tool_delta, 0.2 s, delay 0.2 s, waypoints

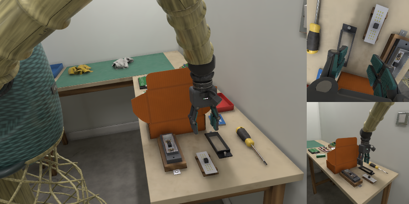R 127 451 730, 1 100 1, -99 1 -13, 60. Camera 549, -5 42 91, 99 12 0

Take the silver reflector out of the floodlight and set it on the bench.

R509595499499501500500
